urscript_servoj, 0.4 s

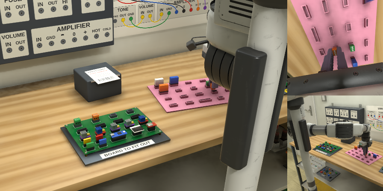R joints 98 97 -105 102 -86 73 -63, 572 -379 44, 1 0 -100, 91 -42 1, 11. Torso joints 610. Base. Camera -144 604 628, 64 -61 -47, -68 -73 2
servoj([1.7117, 1.6943, -1.8357, 1.7862, -1.5082, 1.2798, -1.0927])
rq_move(230)
set_torso([0.610])
set_base([0.000, 0.000, 0.0000])

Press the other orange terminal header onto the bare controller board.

servoj([1.6511, 1.7284, -1.8025, 1.9397, -1.5042, 1.2969, -0.9238])
rq_move(255)
